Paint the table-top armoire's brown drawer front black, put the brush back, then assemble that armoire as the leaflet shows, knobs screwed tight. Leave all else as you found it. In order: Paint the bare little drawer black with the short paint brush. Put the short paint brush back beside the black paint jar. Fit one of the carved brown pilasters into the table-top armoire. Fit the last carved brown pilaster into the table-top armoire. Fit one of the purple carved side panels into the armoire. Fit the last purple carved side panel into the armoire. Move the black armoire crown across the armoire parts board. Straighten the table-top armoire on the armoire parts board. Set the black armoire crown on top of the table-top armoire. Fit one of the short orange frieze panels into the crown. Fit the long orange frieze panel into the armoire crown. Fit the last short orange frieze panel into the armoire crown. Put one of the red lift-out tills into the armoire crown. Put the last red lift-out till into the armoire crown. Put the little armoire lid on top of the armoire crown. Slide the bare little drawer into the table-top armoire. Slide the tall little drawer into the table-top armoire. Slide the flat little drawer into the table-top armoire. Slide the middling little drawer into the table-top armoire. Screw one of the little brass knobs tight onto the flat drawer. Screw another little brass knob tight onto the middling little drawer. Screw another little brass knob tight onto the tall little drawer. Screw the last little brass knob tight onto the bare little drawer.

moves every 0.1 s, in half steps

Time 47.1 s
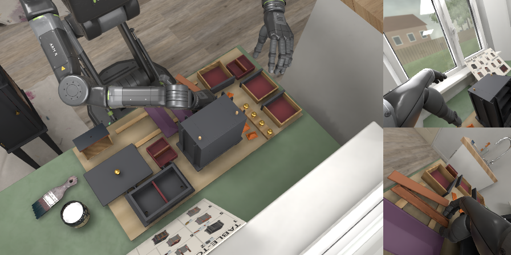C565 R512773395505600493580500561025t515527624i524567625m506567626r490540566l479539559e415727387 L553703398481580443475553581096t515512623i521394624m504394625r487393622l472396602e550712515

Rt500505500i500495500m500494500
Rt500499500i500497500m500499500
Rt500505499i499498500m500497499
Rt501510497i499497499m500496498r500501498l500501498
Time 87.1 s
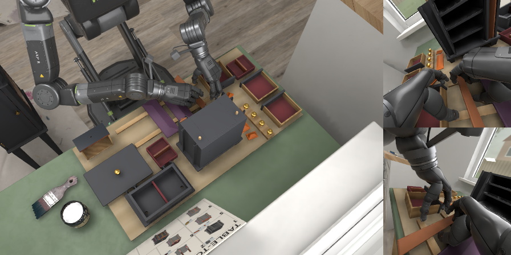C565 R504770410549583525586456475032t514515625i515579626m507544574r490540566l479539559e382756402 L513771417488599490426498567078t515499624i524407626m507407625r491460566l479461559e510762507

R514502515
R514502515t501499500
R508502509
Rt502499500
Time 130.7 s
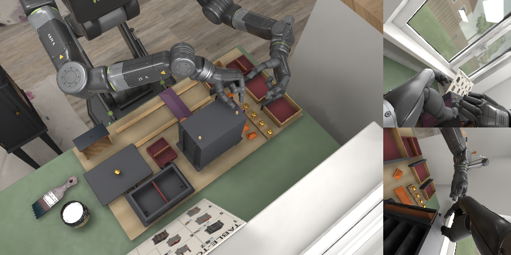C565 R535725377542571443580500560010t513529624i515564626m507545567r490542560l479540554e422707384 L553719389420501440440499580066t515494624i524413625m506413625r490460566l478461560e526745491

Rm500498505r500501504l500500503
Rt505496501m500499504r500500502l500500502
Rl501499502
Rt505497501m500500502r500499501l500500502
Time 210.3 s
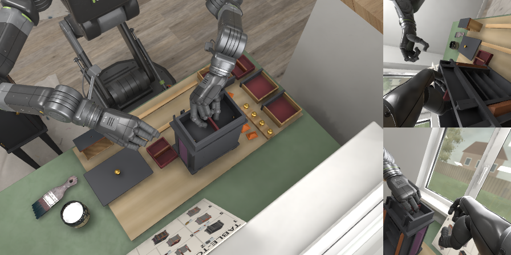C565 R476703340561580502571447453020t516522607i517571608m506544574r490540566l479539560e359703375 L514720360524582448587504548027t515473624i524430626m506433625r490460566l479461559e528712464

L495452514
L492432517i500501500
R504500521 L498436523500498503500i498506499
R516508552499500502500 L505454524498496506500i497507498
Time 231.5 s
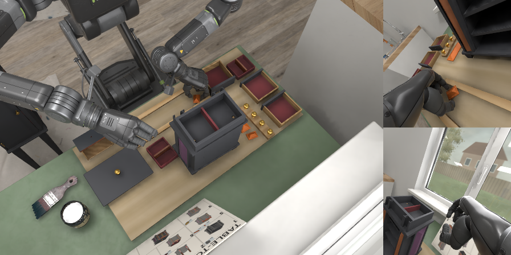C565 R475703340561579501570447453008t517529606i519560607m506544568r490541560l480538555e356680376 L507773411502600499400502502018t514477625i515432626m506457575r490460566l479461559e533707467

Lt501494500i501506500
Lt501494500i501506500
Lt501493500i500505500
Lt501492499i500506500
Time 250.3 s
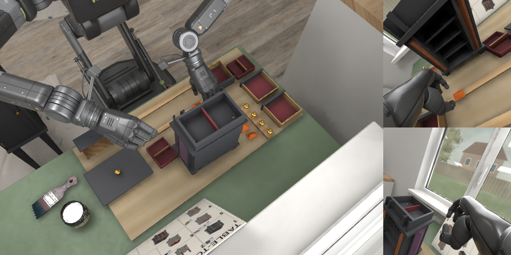C565 R475703340561579501570447453008t517529606i519560607m506544568r490541560l480538555e355680376 L509764403500600500440500580019t515477625i515429625m506457574r491459566l478461559e542683479

L500538500
L499532502497502500500
L500528503
L500524503498500499500
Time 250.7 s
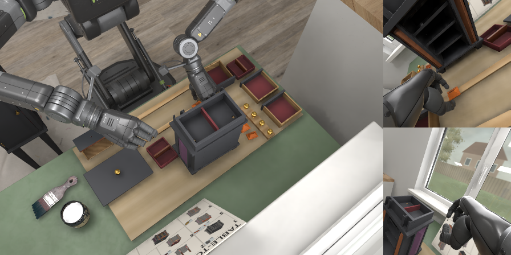C565 R475703340561579501570447453008t517529606i519560607m506544568r490541560l480538555e355680376 L509771403500600499441501581019t515477625i515429625m506457574r491459566l478461559e541688478

L500512503
hold
hold
L500498503t500495499i500502500
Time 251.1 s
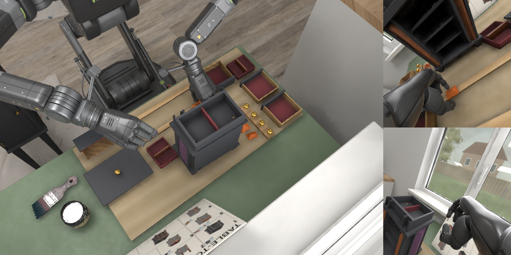C565 R475703340561579501570447453008t517529606i519560607m506544568r490541560l480538555e355680376 L509773403501600499440501580019t515477625i515429625m506457574r491459566l478461559e541690477

Lt500493499i500504500
hold
Lt500496500i500504500
Lt500497500i500504500
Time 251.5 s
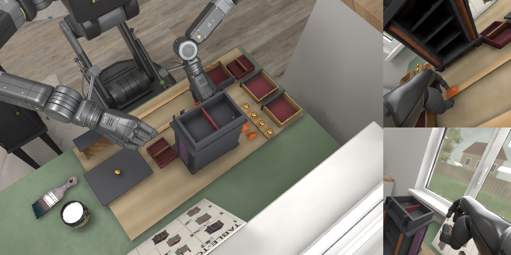C565 R475703340561579501570447453008t517529606i519560607m506544568r490541560l480538555e355680376 L509773403501600499440501580011t515471624i515433625m506457574r491459566l478461559e541690477

Lt500497500i500504500
Lt500499499i500503499
Lt501494498i501506498m500500497r499500498l501500498
Lt501493498i501507498r499500497
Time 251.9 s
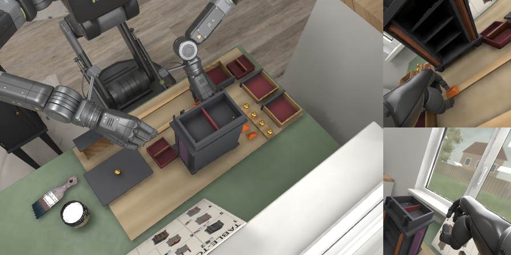C565 R475703340561579501570447453008t517529606i519560607m506544568r490541560l480538555e355680376 L509773403501600499440501580010t515470624i515435625m506456574r490459565l479461559e541690477

Lt501492498i501507498m500500497l501500497
Lt500492498m500500497r500500497
Lm500500497r500500497l501500498
Lm500500497l500500498
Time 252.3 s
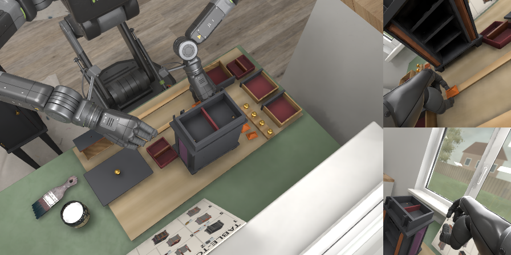C565 R475703340561579501570447453008t517529606i519560607m506544568r490541560l480538555e355680376 L509773403501600499440501580009t515470624i516435625m507456570r490460562l479461556e541690477

Lm500500497r500500497l500500498
hold
Lm500500497r500499497l500499498
hold
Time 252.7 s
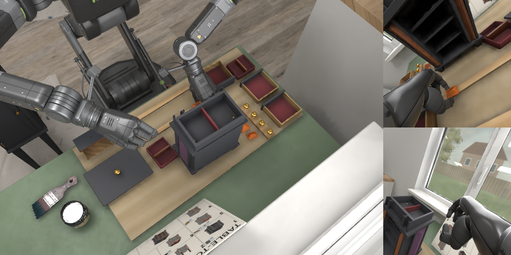C565 R475703340561579501570447453008t517529606i519560607m506544568r490541560l480538555e355680376 L509773403501600499440501580009t515470624i516435625m507456567r490460559l479460554e541690477

Lm500500497r500499498l500499498
Ll501501500
hold
hold
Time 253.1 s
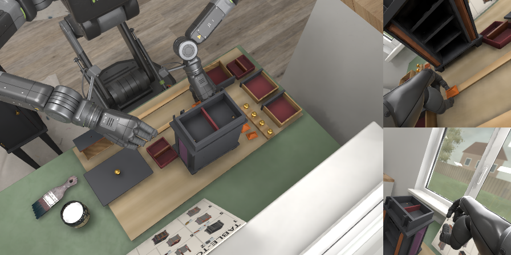C565 R475703340561579501570447453008t517529606i519560607m506544568r490541560l480538555e355680376 L509773403501600499440501580009t515470624i516435625m507456564r490459557l479460553e541690477

hold
Ll501500501
hold
hold
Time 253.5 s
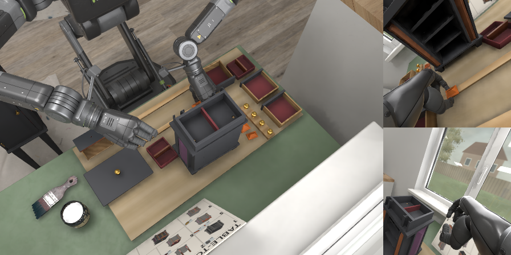C565 R475703340561579501570447453008t517529606i519560607m506544568r490541560l480538555e355680376 L509773403501600499440501580009t515470624i516435625m507456564r490459557l479461553e541690477

hold
hold
hold
L500488503e500488500
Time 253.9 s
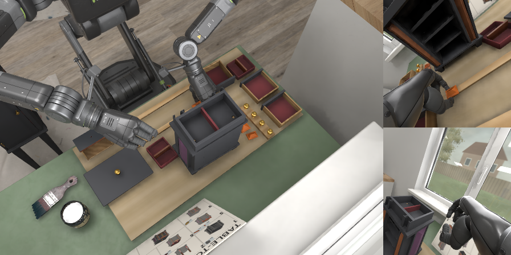C565 R475703340561579501570447453008t517529606i519560607m506544568r490541560l480538555e355680376 L509773403501600499440501580009t515470624i516435625m507456564r490459557l479461553e541690477

L500478503e500482500
L500474503e502482504
L500476503e502486504
L500484503
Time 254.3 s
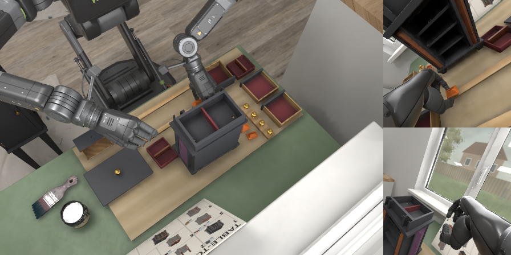C565 R475703340561579501570447453008t517529606i519560607m506544568r490541560l480538555e355680376 L509769403501600499440501580009t515470624i516435625m507456564r490459557l479461553e541686478

hold
L502496501
hold
hold
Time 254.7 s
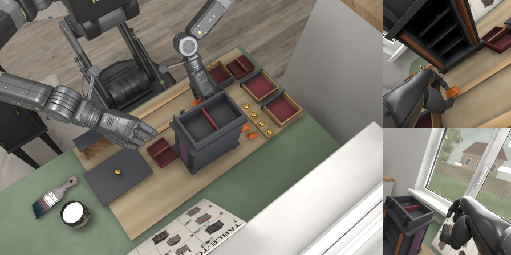C565 R475703340561579501570447453008t517529606i519560607m506544568r490541560l480538555e355680376 L510768403501600499440501580009t515470624i516435625m507456564r490459557l479461553e542686478

hold
L499486502
L497472500500502497500
L494458495500510487500
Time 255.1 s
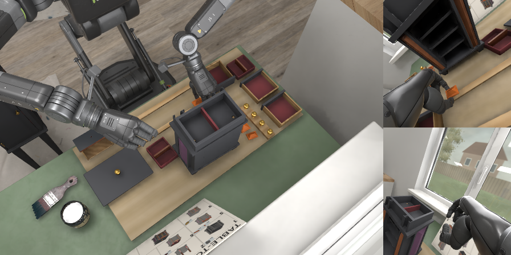C565 R476703340561579501570447453008t517529606i519560607m506544568r490541560l480538555e355680376 L509766402501600499441502581009t515470624i516435625m507456564r490459557l479461553e542684478

L487450488501520476500
L482444481501528466500e473450469
L477446480502532461500
L476446482500532460500
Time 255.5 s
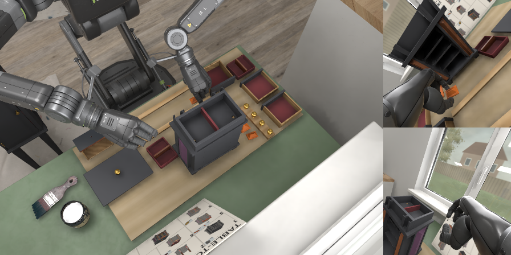C565 R475703340561579501570447453008t517529606i519560607m506544568r490541560l480538555e355680376 L507755399523597497458513590009t515470624i516435625m507456564r490459557l479461553e536675473

L478448483499532459500
L476448485499532459500
L476450485501534458500
L475448486501534458500e475474483
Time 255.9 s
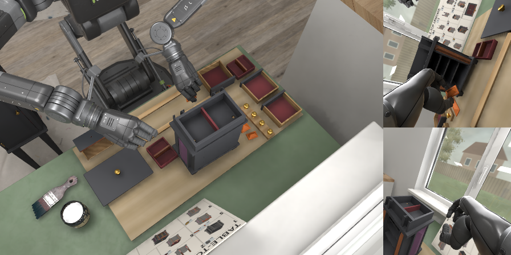C565 R475703340561579501570447453008t517529606i519560607m506544568r490541560l480538555e356680376 L503744394550586488486521597009t515470624i516435625m507456564r490459557l479461553e529667467

L475448486499534459500e489490492
L478448486497534460500e492498494
L478448486499534459500e495498496
L478446483499534459500e494492498
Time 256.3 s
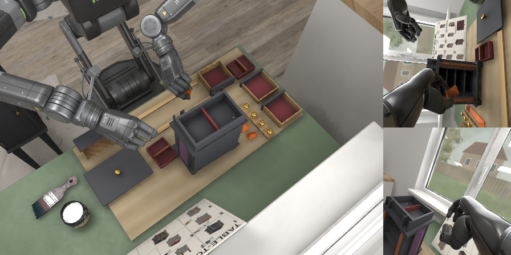C565 R476703340561579501571447453008t517529606i519560607m506544568r490541560l480538555e356680376 L498733390568568473517522596009t515470624i516435625m507456564r490459557l479461553e528665466

L478446483497534460500e500494503
L482448481497534460500e502490507
L483448480496534459500
L487450475496534459500
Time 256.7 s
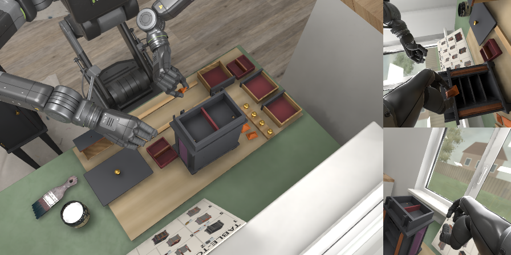C565 R475703340561579501571447453008t517529606i519560607m506544568r490541560l480538555e356680376 L494721385576546454546514588009t515470624i516435625m507456564r490459557l479461553e527662467

L487448470497534460500
L490452467497534460500
L492456464497536460500e508494513
L497460458497536460500
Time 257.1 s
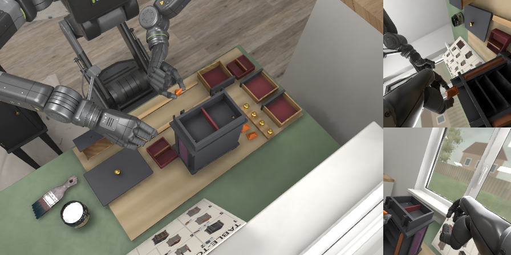C565 R475703340561579501570447453008t517529606i519560607m506544568r490541560l480538555e356680376 L491710377572523434568499573009t515469624i516435625m507456564r490459557l479461553e526657469

L501464453496536462500
L502474451495534464500
L504486455496528469500
L504500465497522478500
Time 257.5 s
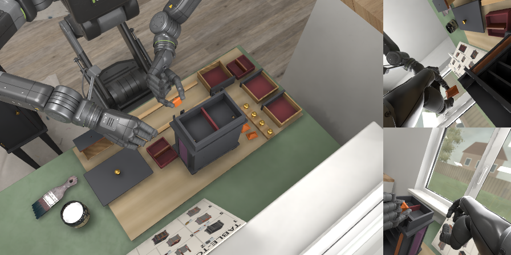C565 R475703340561579501570447453008t517529606i519560607m506544568r490541560l480538555e356680376 L491705366558503418581481556009t515469624i516435625m507456564r490459557l479461553e526656470

L503510480498514486500
L503510492
hold
hold
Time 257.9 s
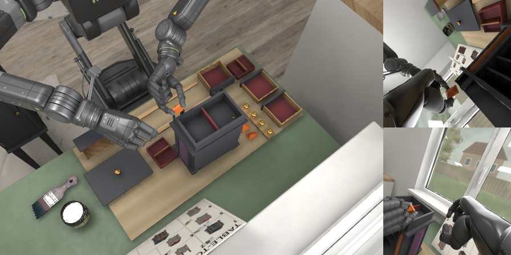C565 R476703340561579501571447453008t517529606i519560607m506544568r490541560l480538555e356680376 L491706362553499415582476551009t515469624i516435625m507456564r490459557l479461553e527659469

hold
L500498503
hold
hold
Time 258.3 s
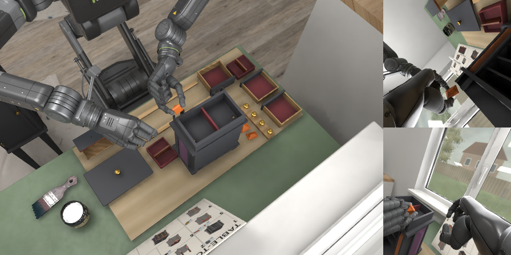C565 R475703340561579501570447453008t517529606i519560607m506544568r490541560l480538555e356680376 L491706362553499415582476551009t515469624i516435625m507456564r490459557l479461553e527659469

hold
hold
hold
hold
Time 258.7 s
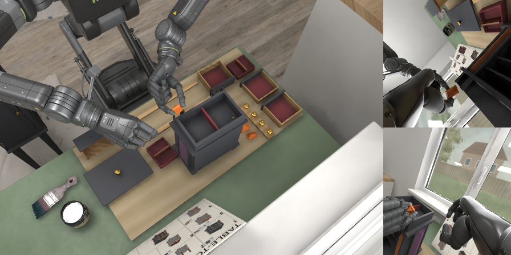C565 R475703340561579501570447453008t517529606i519560607m506544568r490541560l480538555e356680376 L491706362553499415582476551009t515469624i516435625m507456564r490459557l479461553e527659469

L500506503497502498500
L500512500495502496500
L502512497495500496500
L501504496
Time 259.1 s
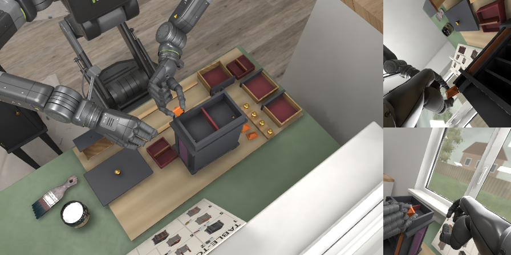C565 R476703340561579501571447453008t517529606i519560607m506544568r490541560l480538555e356680376 L491708362552496415582476551009t515469624i516435625m507456564r490459557l479461553e528662468

L496502495
L492498497
L493498500
hold
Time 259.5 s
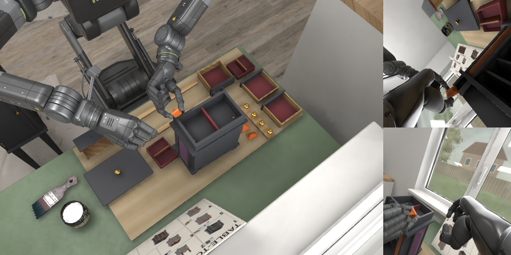C565 R475703340561579501570447453008t517529606i519560607m506544568r490541560l480538555e356680376 L490709360552496415582476551009t515470624i516435625m507456564r490459557l479461553e527663467

hold
hold
hold
L504500505493500510500
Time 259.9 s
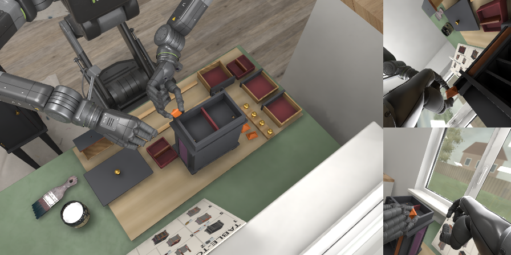C565 R475703340561579501570447453008t517529606i519560607m506544568r490541560l480538555e356680376 L490709360552496415582476551009t515470624i516435625m507456564r490459557l479461553e527663467

L505504506486500519500
L508508509483500522500
L507508508483500522500
L505510506484500521500
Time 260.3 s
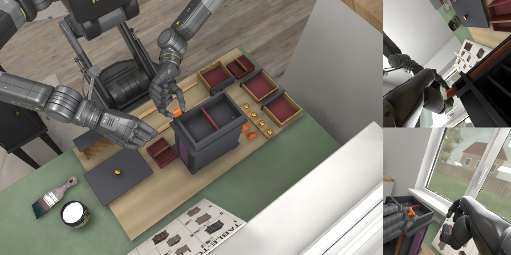C565 R476703340561579501571447453008t517529606i519560607m506544568r490541560l480538555e356680376 L491710361553495415584493553009t514470624i516435625m507456564r490459557l479461553e533674468

L505510506488500516500
L504510505493500510500
L502510504
hold
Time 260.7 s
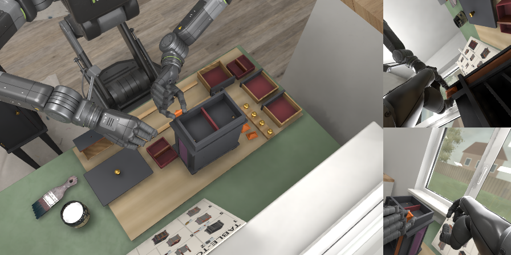C565 R475703340561579501570447453008t517529606i519560607m506544568r490541560l480538555e355680376 L492713362553495416585503553009t515469624i516435625m507456564r490459557l479461553e535681469

hold
hold
hold
hold
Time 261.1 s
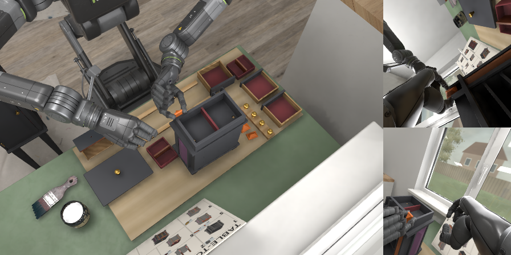C565 R475703340561579501570447453008t517529606i519560607m506544568r490541560l480538555e355680376 L492713362553494416585503553009t514469624i516435625m507456564r490459557l479461553e535682469

Lt500496499i500503499
Lt501500500i500501500
Lt500501500i500499500
Lt500502500i500499500
